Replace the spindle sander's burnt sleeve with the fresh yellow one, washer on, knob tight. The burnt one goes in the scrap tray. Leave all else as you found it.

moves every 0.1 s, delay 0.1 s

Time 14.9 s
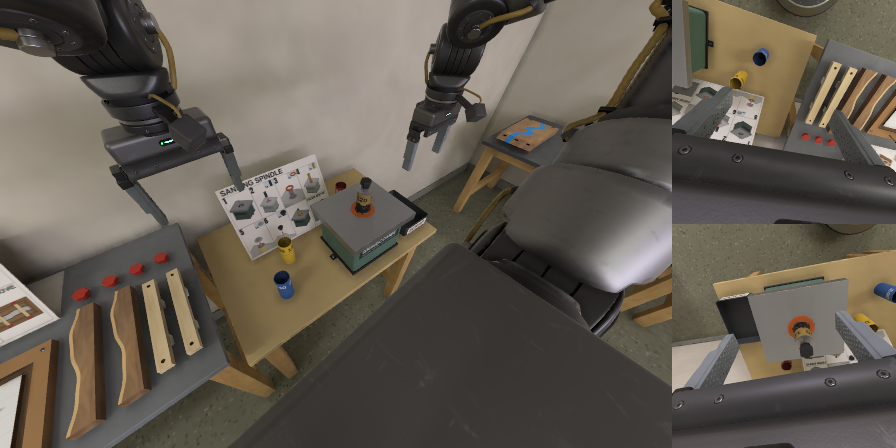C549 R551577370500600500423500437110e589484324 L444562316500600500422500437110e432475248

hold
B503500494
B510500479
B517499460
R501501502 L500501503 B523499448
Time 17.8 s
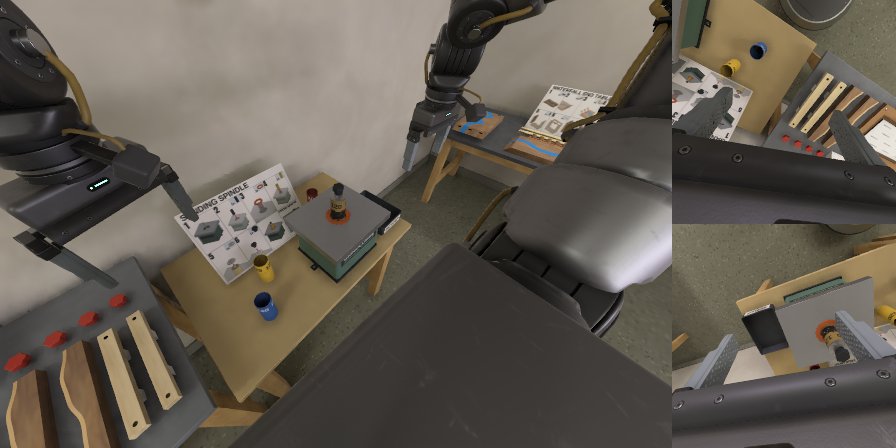C549 R551577370500600500423500437110e589484324 L435562294500600500456500410110e414470233

hold
hold
hold
L500500500
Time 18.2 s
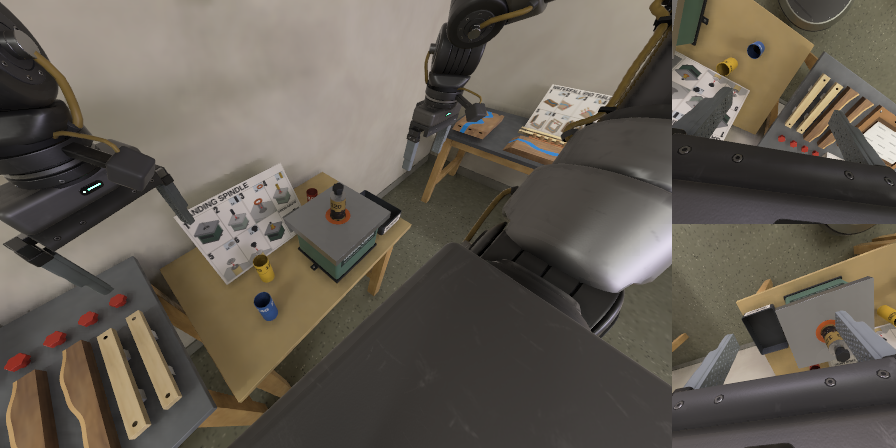C549 R551577370500600500423500437110e589484323 L435562293500600500456500410110e414470232

hold
R501500499500501501500
R503501499500501502500
R505502499499502504500
R506502498499503505500
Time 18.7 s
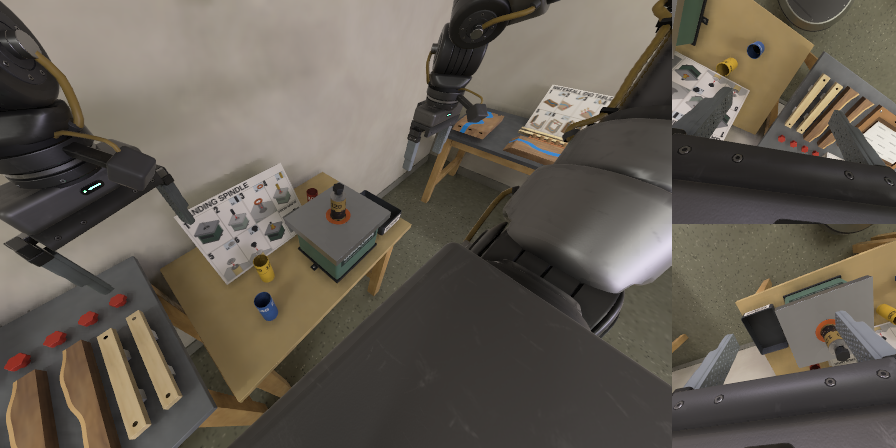C549 R552577370497600500422497438110e592485323 L435562293500600500456500410110e414470232

R506503498498504506500
R506504497498504508500
R505505496498504509500
R504507496497504510500
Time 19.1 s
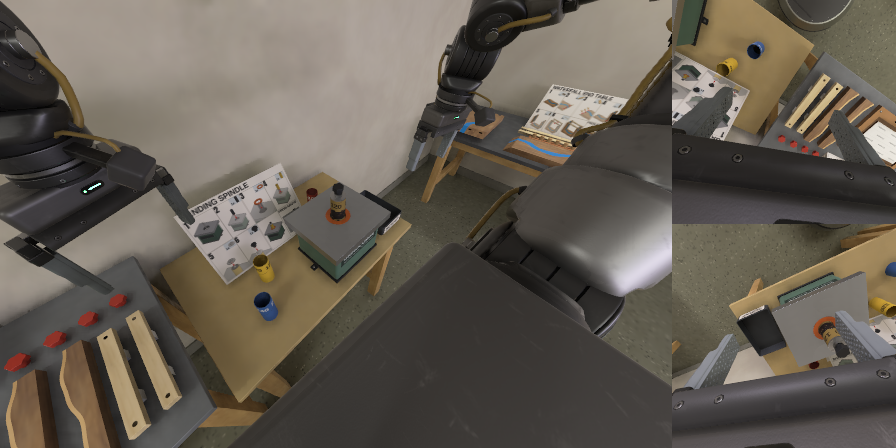C549 R555579369486599498419487443110e601491320 L435562293500600500456500410110e414470232

R503509496497504511500
R501511495496503512500
R497512494496502513500
R493513494495502515500e526535499
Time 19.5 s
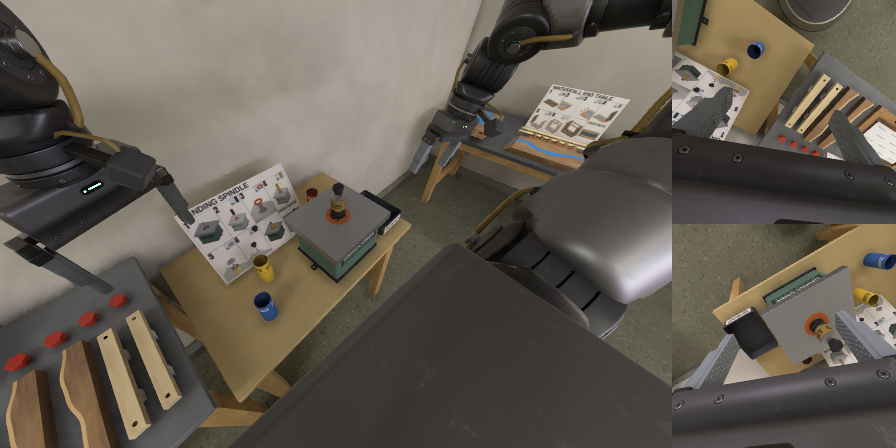C549 R555582367471596494420473447110e611501319 L435562293500600500456500410110e414470232

R489513494495501516500e525541501
R484514494495500516500e521543504
R479514494494499516500e516543507
R473512494494497516500e511544511
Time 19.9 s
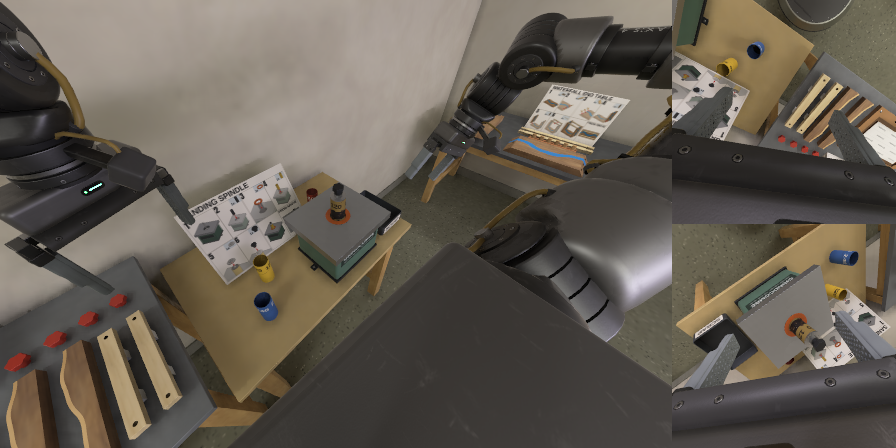C549 R549589365448584487430449451110e620519320 L435562293500600500456500410110e414470232

R467510494494495516500e506546515
R463507493495493516500e501544517
R459505492495492516500e495542520
R456501491495490515500e491537524
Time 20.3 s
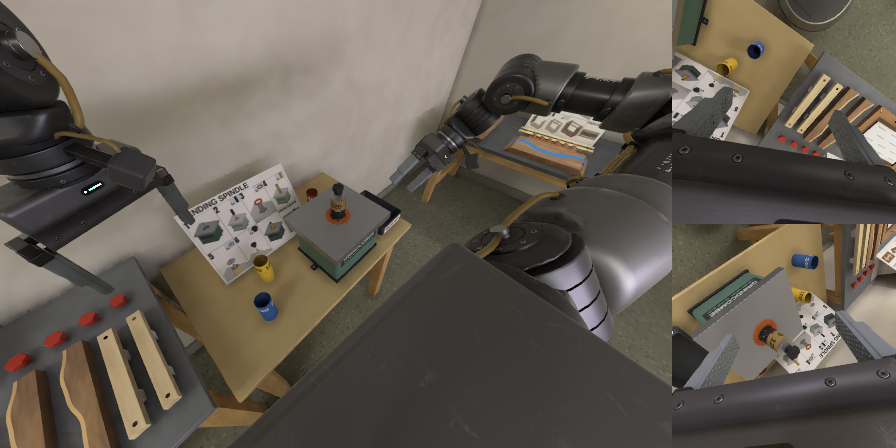C549 R536592362433571477446432450110e621537327 L435562293500600500456500410110e414470232

R454498490496489513500e483533527
R452495489496488512500e478529530
R452493487496488509500
R455493486495488506500e471517531
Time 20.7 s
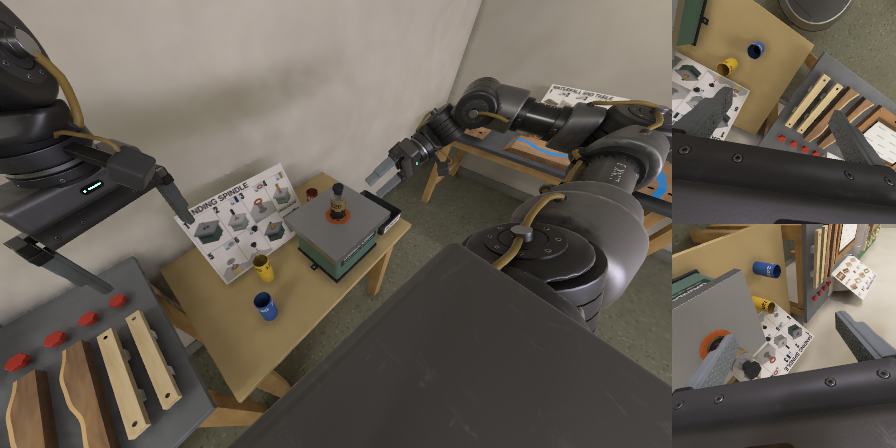C549 R517591358426556461468421448110e613550339 L435562293500600500456500410110e414469232

R457493485495488503500e466509531
R460493487496489499500e463500532
R464496488497490495500e460494529
R468499491499492491500e459488527
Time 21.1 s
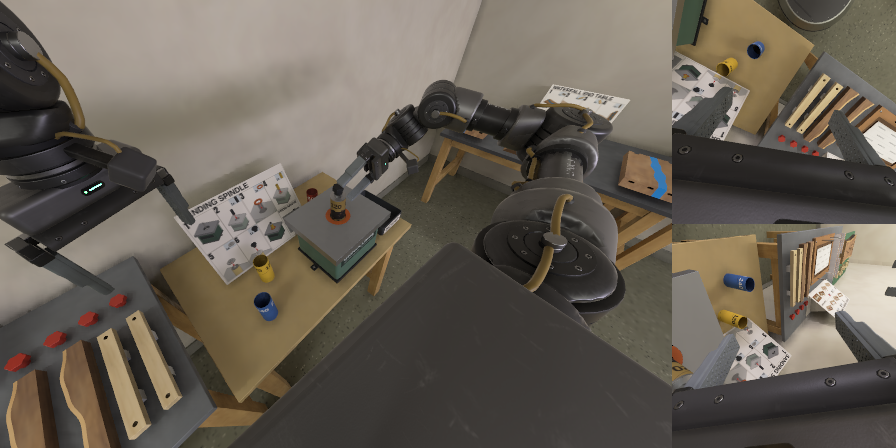C549 R499588353433551446478417449110e597551352 L435562293500600500456500410110e414470232

R472503496502494488500e459480524
R476508502505496486500e458475520
R482511509508498484500e459472516
R488512516511499483500e460467512
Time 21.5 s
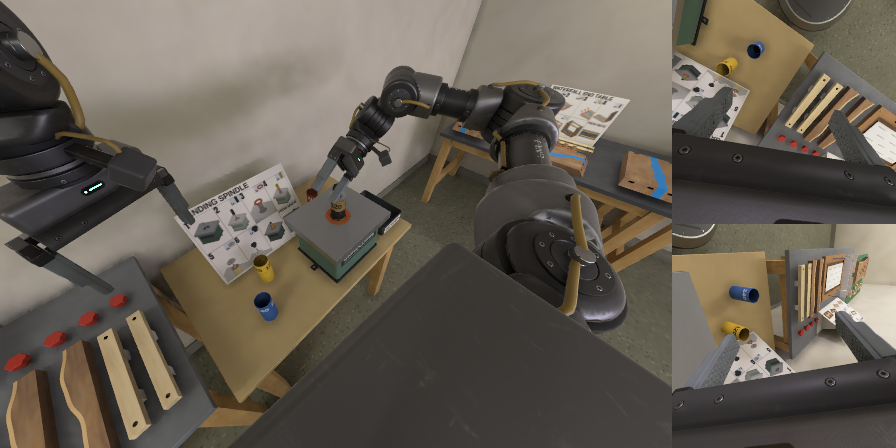C549 R488591352448564443468424444110e580541361 L435562293500600500456500410110e414470232

R494512523513501482500e462462507
R500509528515502482500e466462503
R506504531517503482500e469463499
R510499533517503483500e472463496
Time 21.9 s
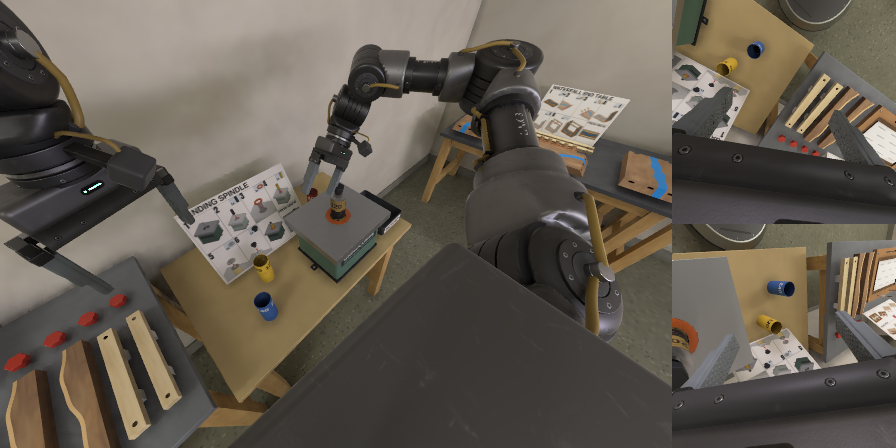C549 R487595362466584457450446432110e566526363 L435562293500600500456500410110e414470232

R513494534517504484500e475464493
R514490533516504486500e480466491
R516487531515504487500e482470490
R516485528513504489500e485473490
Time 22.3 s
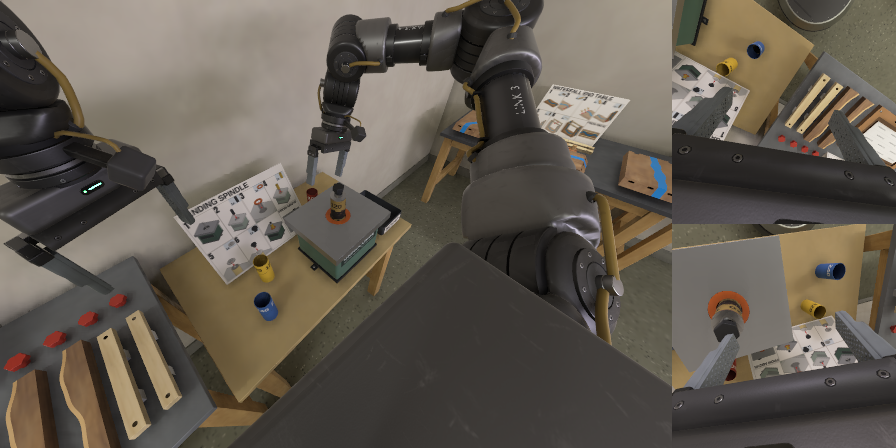C549 R493591378487597482436478426110e557512360 L435562293500600500456500410110e414470232

R514485523512504491500e488477490
R513485519510504492500e490481491
R511487515508503494500e492485493
R508490511506502496500
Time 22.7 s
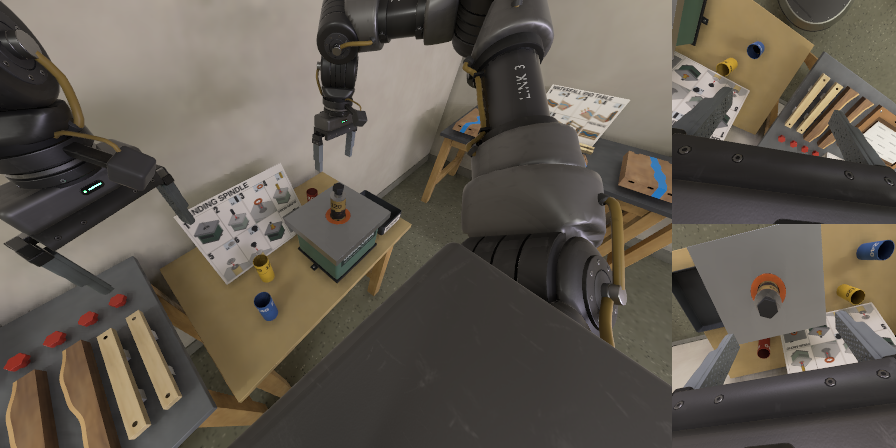C549 R498586386497600495431494428110e552504356 L435562293500600500456500410110e414469232

R505494507504501497500
hold
hold
hold
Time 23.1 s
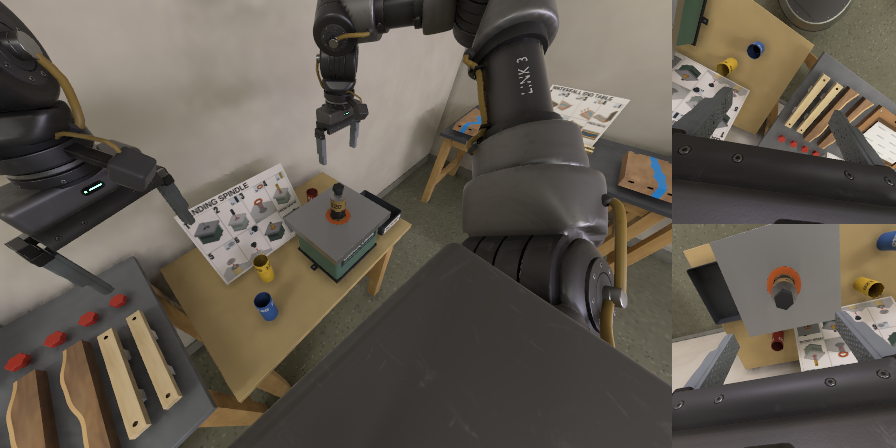C549 R500584388500600500430500429110e552502355 L435562293500600500456500410110e414470232

R500507500500500500460
R500515500500500500460
R500530500500500500460
R500542500500500500460
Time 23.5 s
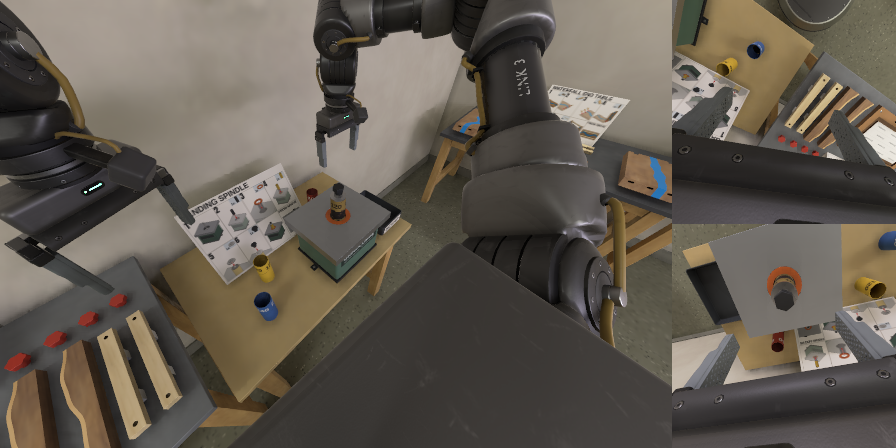C549 R500588388500600500430500429100e552506358 L435562293500600500456500410110e414470232

R500549500500500500460e502532515
R500549500500500500467
R500541500
R501532499e502526509
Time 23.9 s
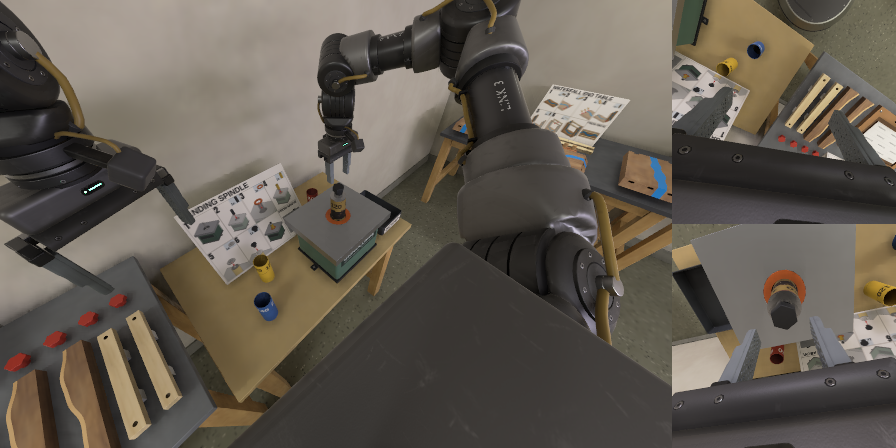C549 R500608388501600500430500429046e551518363 L435562293500600500456500410110e414470232

R500523499500500501500
R500517500
R500509500
R500503500
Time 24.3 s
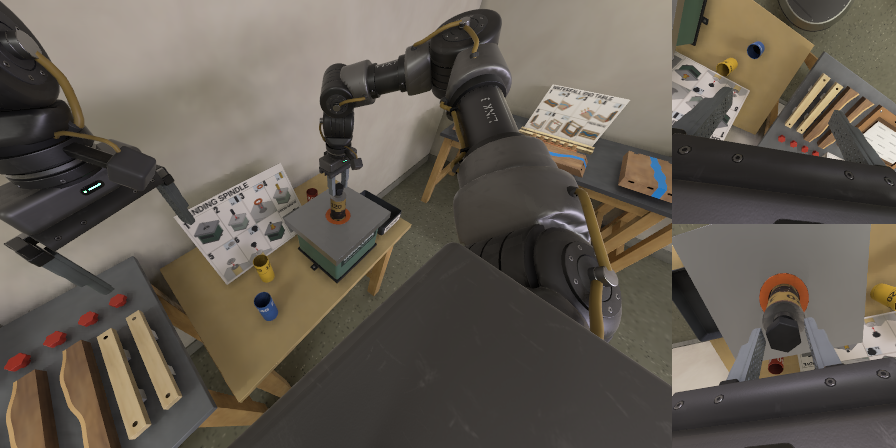C549 R500617388500600500430500429046e552525365 L435562293500600500456500410110e414470232

hold
hold
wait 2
R500500500500500500469
hold
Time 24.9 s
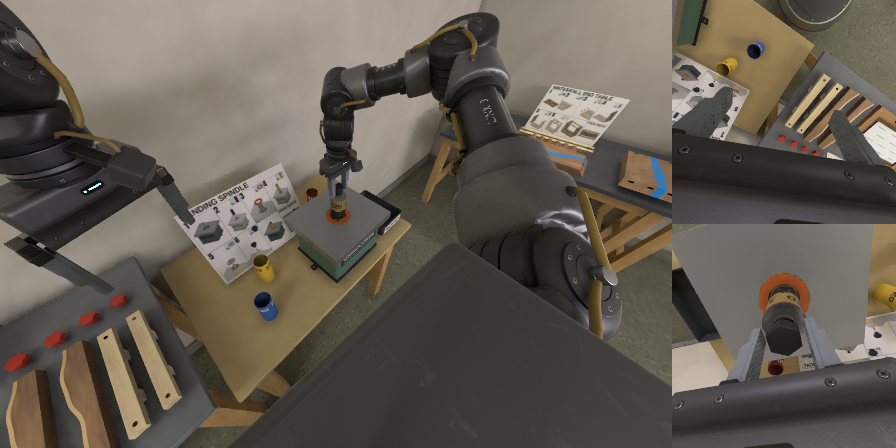C549 R500617388500600500430500429046e552525365 L435562293500600500456500410110e414470232

hold
hold
hold
hold
R500500500500488500500
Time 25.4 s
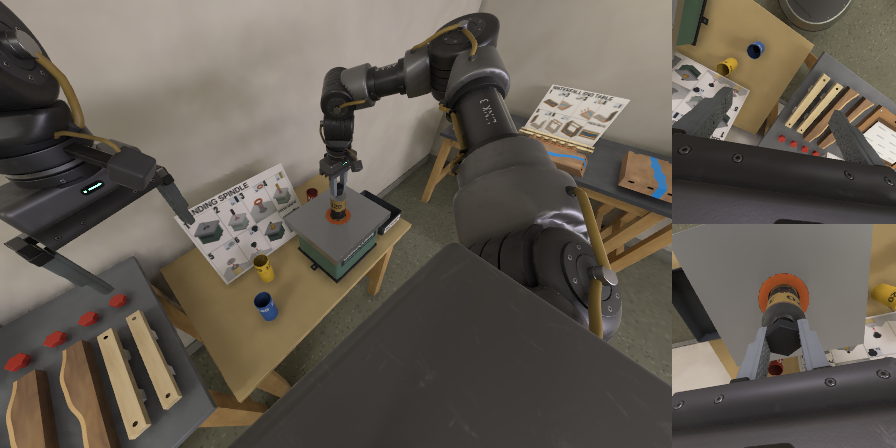C549 R500617388500600500430500429031e552525365 L435562293500600500456500410110e414470232

R500500500500467500500e501504501
R500499500500451500500
R500499500500446500500
R500499500500446500500e500500500
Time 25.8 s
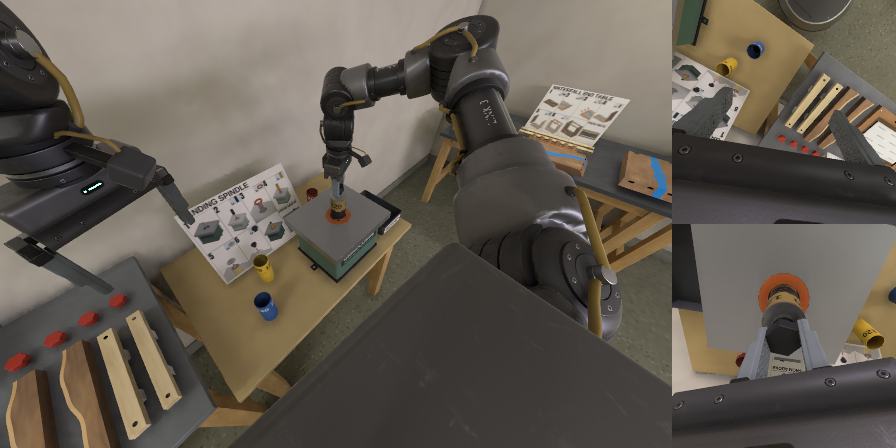C549 R500617388500600500482500402031e552525365 L435562293500600500456500410110e414470232

R500499500500445500500
R500499500500446500500
R500499500500445500500e500500500
R500499500500445500500
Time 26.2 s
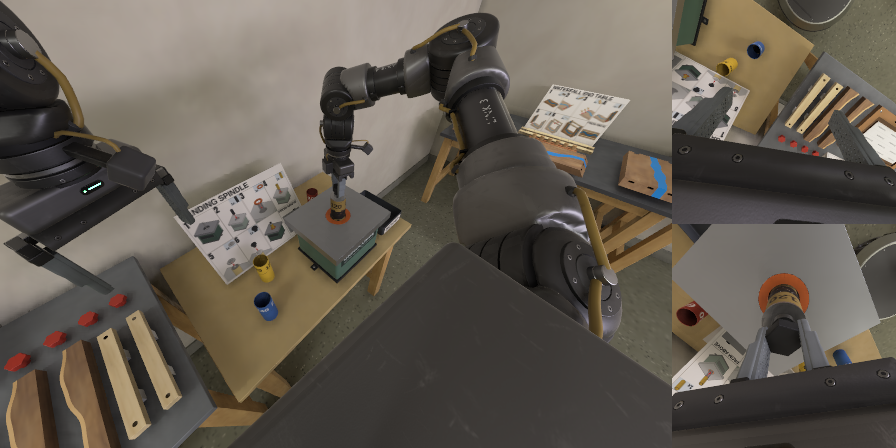C549 R500617388500600500565500424031e552525365 L435562293500600500456500410110e414470232

R500499500500446500500
R500499500500445500500e501500500
R500499500500446500500
R500499500500445500500
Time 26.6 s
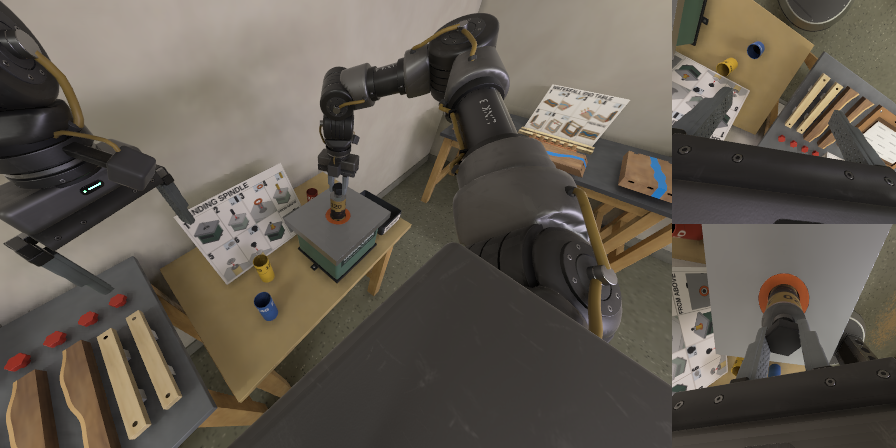C549 R500617388500600500598500482031e552525365 L435562293500600500456500410110e414470232

R500498500500444500500e501501500
R500498500500445500500
R500498500500445500500
R500498500500445500500e501500500
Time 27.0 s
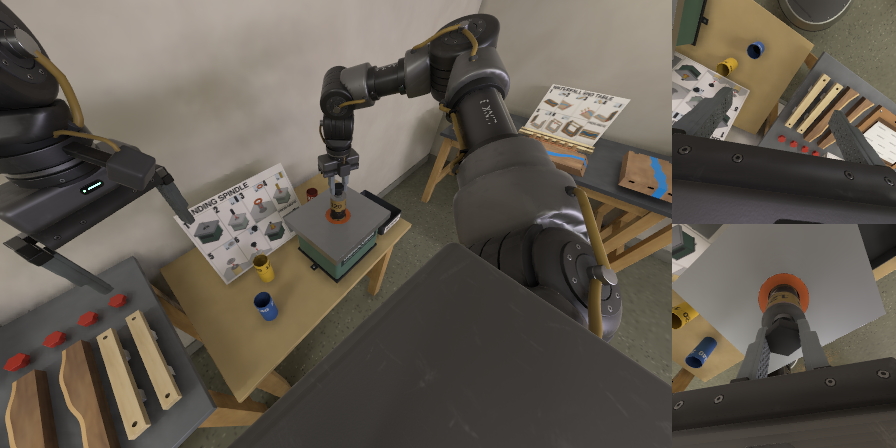C549 R500617388500600500581500558031e552524365 L435562293500600500456500410110e414469232

R500498500500445500500
R500498500500446500500
R500498500500445500500e500500500
R500498500500445500500
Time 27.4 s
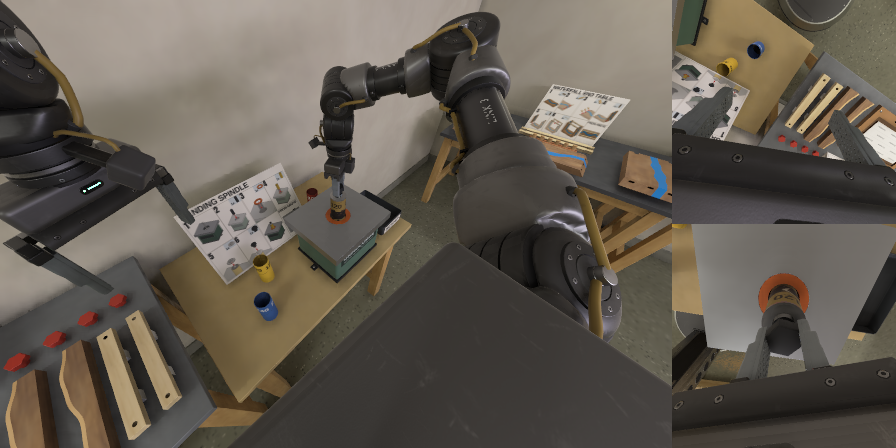C549 R500617388500600500517500599031e552525365 L435562293500600500456500410110e414469232

R500498500500444500500
R500498500500445500500e500500500
R500497500500446500500
R500497500500445500500
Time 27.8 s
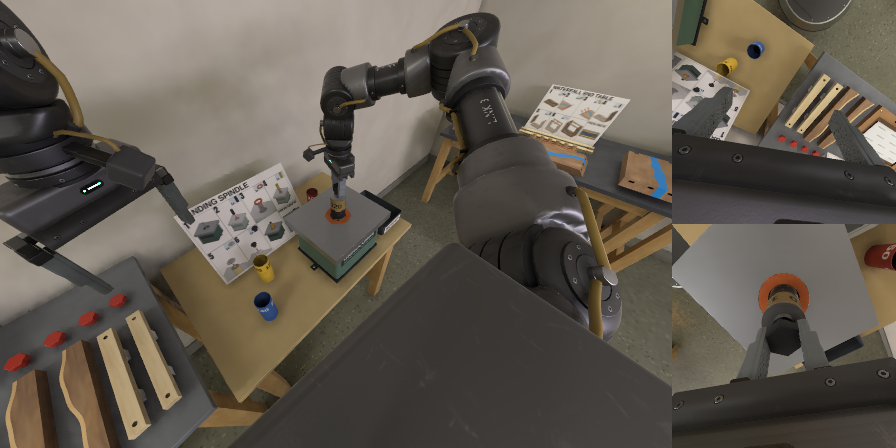C549 R500617388500600500434500575031e552525365 L435562293500600500456500410110e414469232

R500497500500445500500
R500497500500457500500
R500497500500478500500
hold
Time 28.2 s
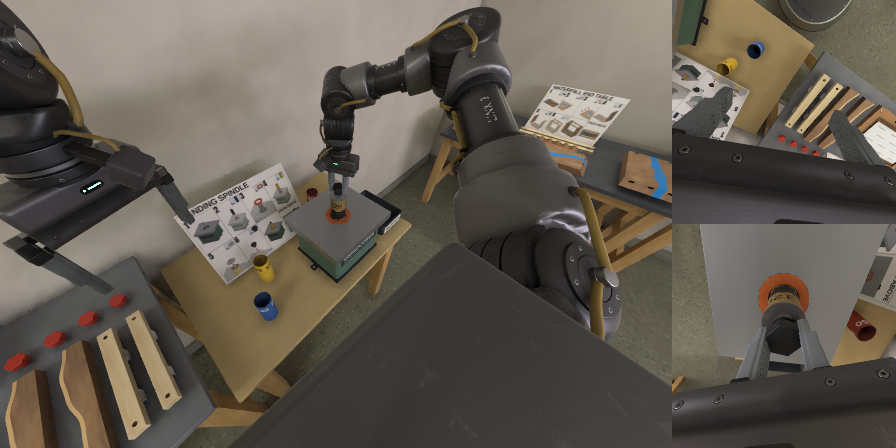C549 R500617388500600500406500534031e552523364 L435562293500600500456500410110e414469232

R500497500500499500500
hold
hold
R500499499
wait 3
R500499499500500500515
hold
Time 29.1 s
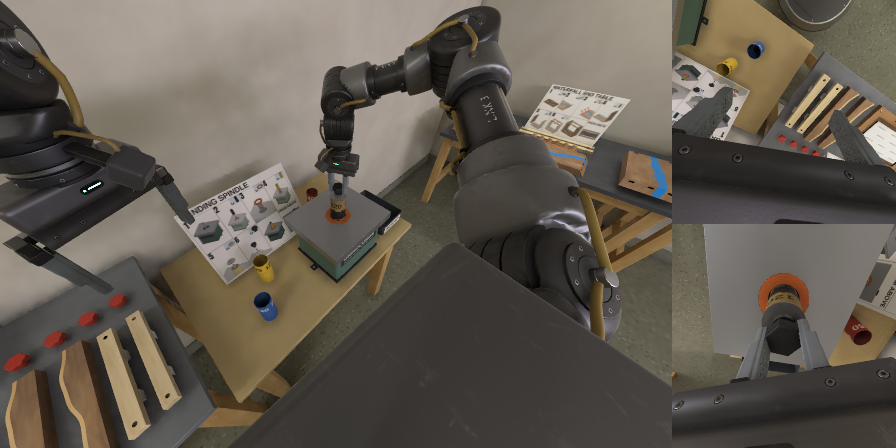C549 R500617388500600500406500534031e552523364 L435562293500600500456500410110e414469232

hold
hold
R500500500
hold
R500500500500509500500
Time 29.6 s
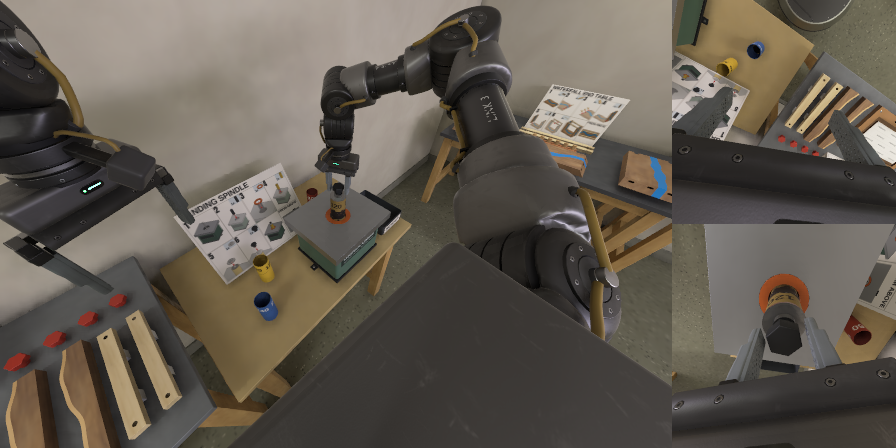C549 R500617388500600500406500534046e552523365 L435562293500600500456500410110e414470232

R500499500500529500500
R500498500500547500500
R500499500500555500500
R500500500500556500500
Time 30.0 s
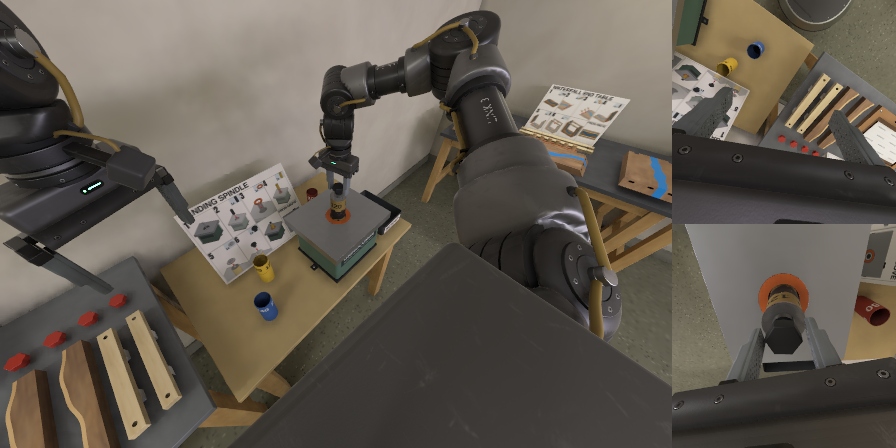C549 R500616388500600500432500573046e553525365 L435562293500600500456500410110e414470232

R501501500500555500500e501505501
R500500500500556500500
R500499499500557500500
R500499499500557500500
